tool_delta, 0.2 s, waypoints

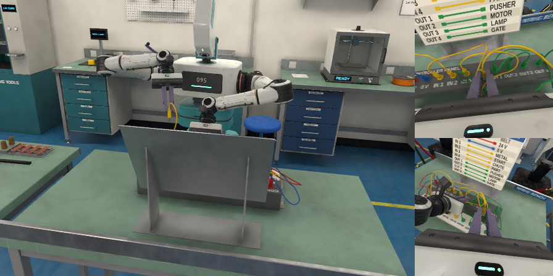R -144 433 1301, 13 66 -74, -98 0 -18, 12. L -11 601 1164, -13 67 -73, -99 0 17, 12. Base. Camera 725, 1 39 92, 100 -3 0

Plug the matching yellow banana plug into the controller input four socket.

R500500500500500500488 L507494508500500500488 B500500500
